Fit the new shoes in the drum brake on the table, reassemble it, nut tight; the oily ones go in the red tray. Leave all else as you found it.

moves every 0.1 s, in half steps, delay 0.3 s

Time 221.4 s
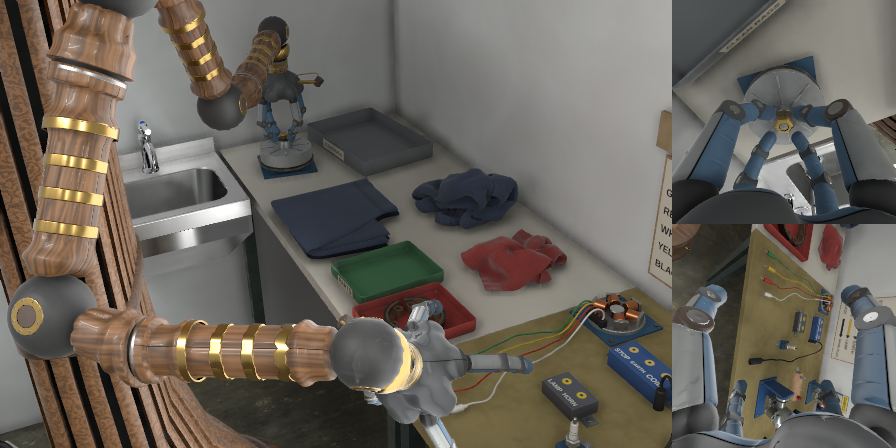C528 R528684476540568561591463482195t500390679i609500679m500609679r391500679e401640464 L450711774500600500585500447041t500530679i530500679m500469679r469500679e428651673

L499500498500402500500
L498500501498402501500
L498500501498402501500t500499500i499500500m500501500
L498498499500420500500t500494500i494500500m500506500r506500500
L498498499500446500500t500488500i489500500m500512500r511500500
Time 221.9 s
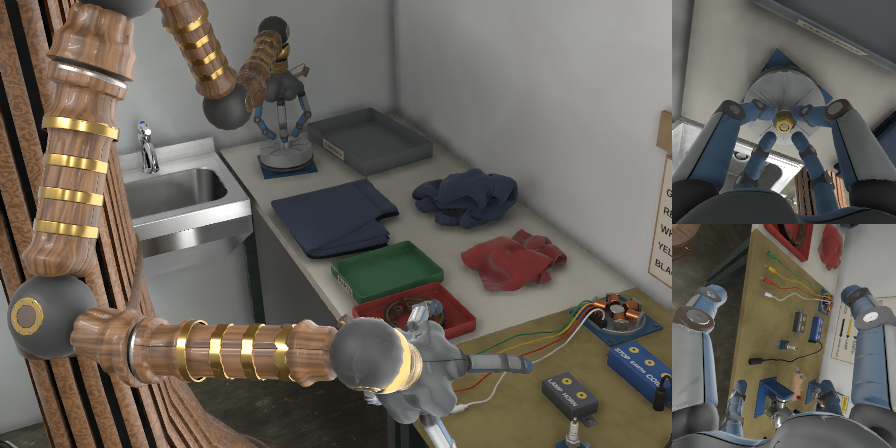C528 R528684476540568561591463482195t500390679i609500679m500609679r391500679e401640464 L450711774500600499593500537041t500530679i530500679m500469679r469500679e432651673

L498498501500474500500t500489500i488500500m500512500r512500500
Lt500495498i492500497m500508497r507500497
L498500499501522502500t500489492i482500489m500518489r517500489
L498500499500548500500t500485490i480500486m500522485r521500486
L498498501500572500500t500482489i476499484m500525483r524500484
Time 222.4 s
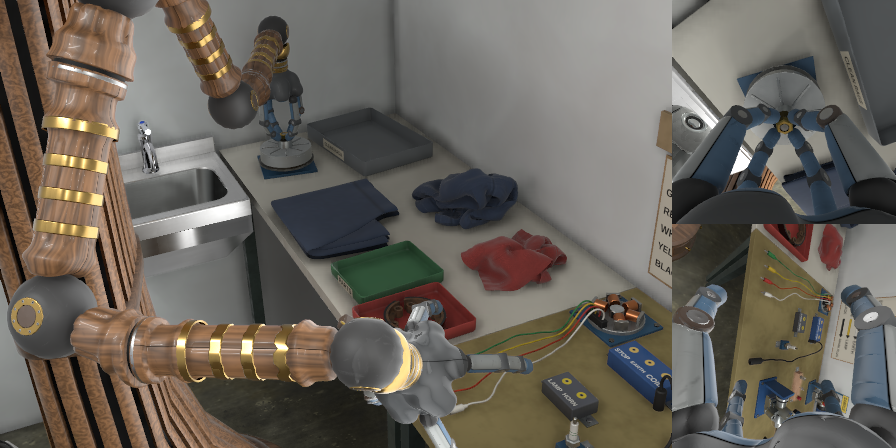C528 R528684476540568561591463482195t500390679i609500679m500609679r391500679e401640464 L450711775501600500574500567023t500521680i520500679m500479680r479500679e434650673

L498496499502588499500t500475483i467498475m501534474r534501475
L498496499502596499500t500475483i467498475m501535474
L498498499500598500500r534502475e481502506
L498496499500598500500i467497475
L498496499499598498500
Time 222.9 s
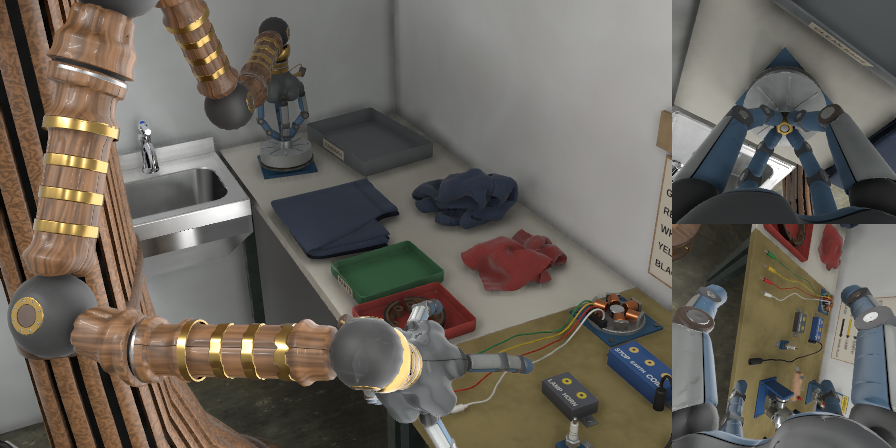C528 R528684476540568561591463482195t500390679i609500679m500609679r391500679e401640464 L450711775500600500600500503019t500520677i518502676m500481676r481499676e431651673

L498496499499598498500
L498496499500598500500
L498496499500598500500
L498496499500598500500
L496496499500598500500i467496475r533504475
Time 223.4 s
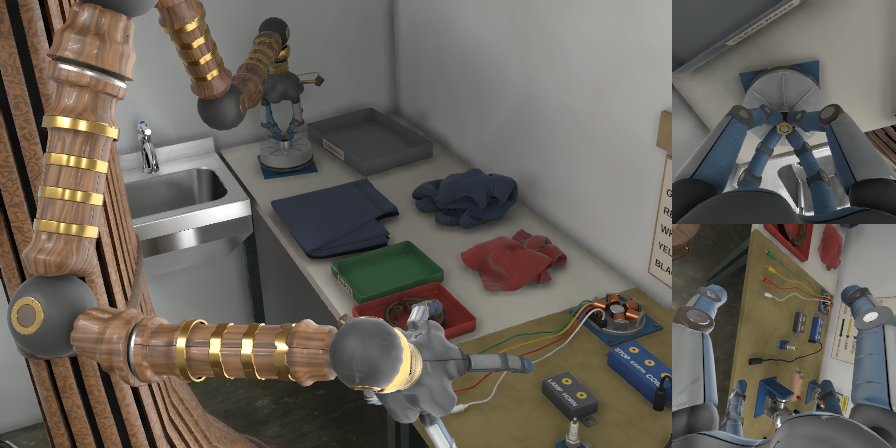C528 R528684476540568561591463482195t500390679i609500679m500609679r391500679e401640464 L450712775500600500561500421019t500520677i518502676m500481676r481499676e427652674

L496496499500598500500
L496496499500598500500
L496496499500598500500
L496496499499598498500
L496496499499598498500m500535474r533505476
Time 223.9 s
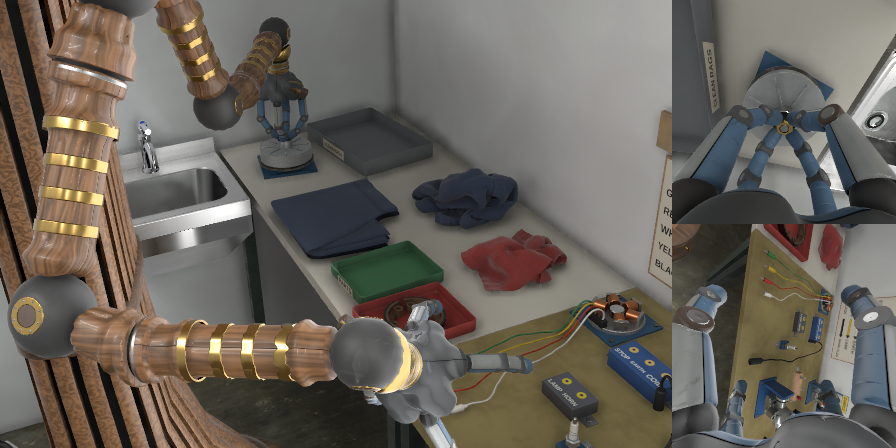C528 R528684476540568561591463482195t500390679i609500679m500609679r391500679e401640464 L450712774500600500472500404019t500519677i518502676m500481677r481499676e424652674

L496496499502596499500
L496496499502596499500
L496496499500598500500
L496496501500598500500
L496496501502598499500
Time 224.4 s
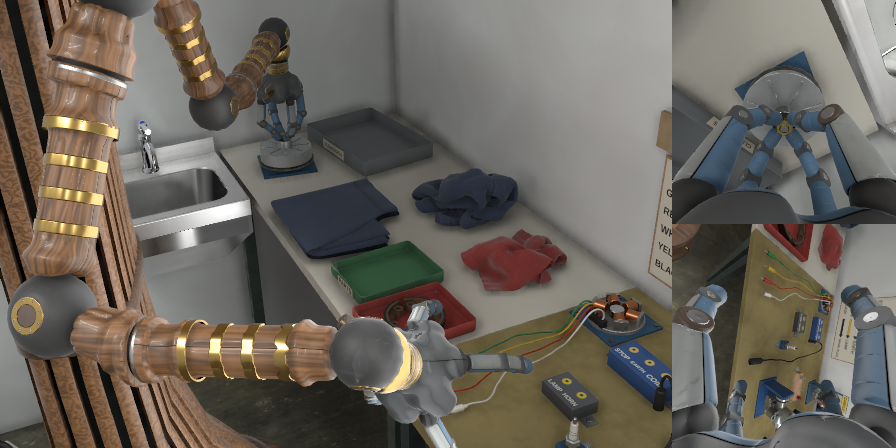C528 R528684476540568561591463482195t500390679i609500679m500609679r391500679e401640464 L450712774501600500406501466019t500519676i518501676m499481677r481499676e422652675

L496496501502598499500
L496496501502598499500
L496496501500598500500i467495475r533506476
L496496501500598500500
L496496501502598499500
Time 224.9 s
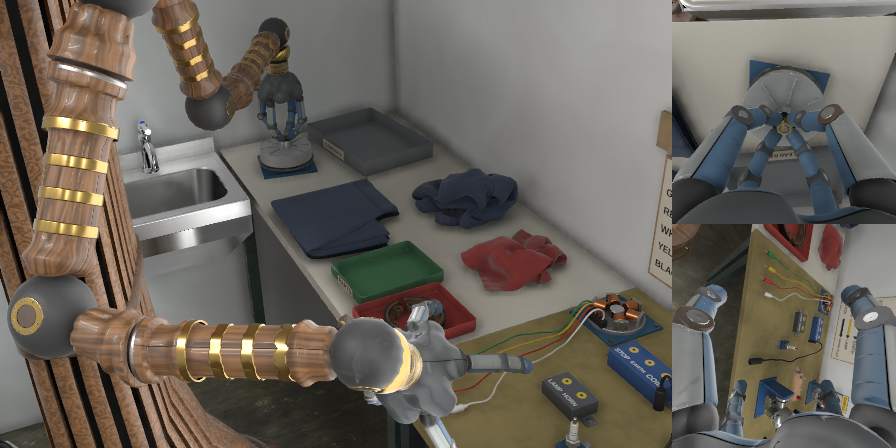C528 R528684476540568561591463482195t500390679i609500679m500609679r391500679e401640464 L450712774501600500423501564019t500519677i518501676m499481677r481499676e420652676

L498496501502582499500
L498496501502542499500
L498496501500512500500
Lm503535473r534506475
Lt500479486i472496480m503530478r529506480
